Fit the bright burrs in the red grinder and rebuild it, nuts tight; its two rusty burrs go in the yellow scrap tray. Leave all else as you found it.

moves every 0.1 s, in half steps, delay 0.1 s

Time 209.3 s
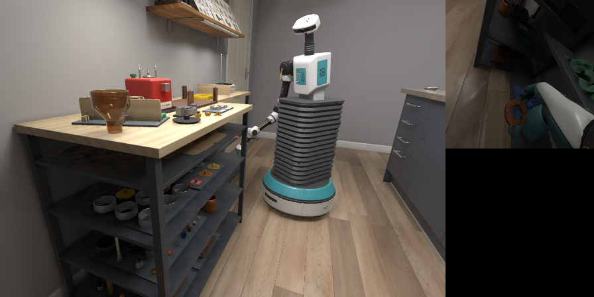C519 R547668691505600504422506437052t516514624i524581625m506580625r490542556l478542551e625571719

R504454501e499454497
R502454501e499454497
R502454501e497454497
R500454500e497454497
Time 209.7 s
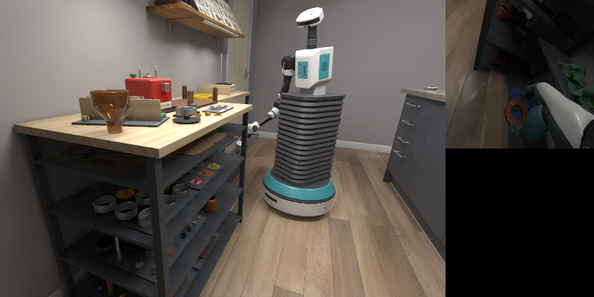C519 R547660691505600504422506437052t515514624i524581625m506580625r490542556l478542551e625562718

R501452498e497452497
R503452499e499452497
R503452499e499452497
R504452501e500454500
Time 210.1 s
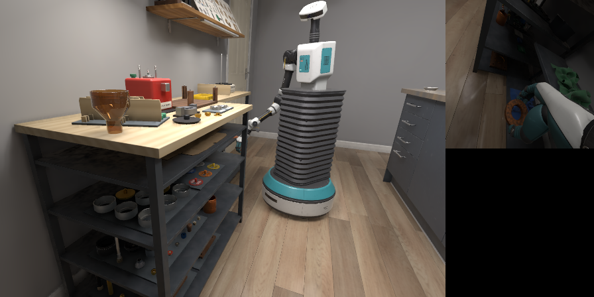C519 R547651691505600504422506437052t515514624i524581625m506580625r490542556l478542551e624553718

R502454501e498454499
R502452501e498454499
R501454498e497454497
R503454499e499454497
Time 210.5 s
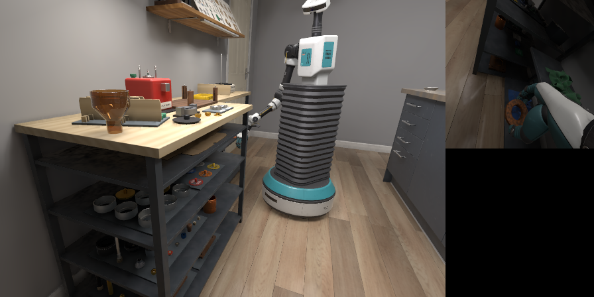C519 R547642692505600504422506437052t515514624i524581625m506580625r490542556l478542551e624543717

R503454499e497454497
R502452501e498452499
R502452501e498452499
R502452501e498452499
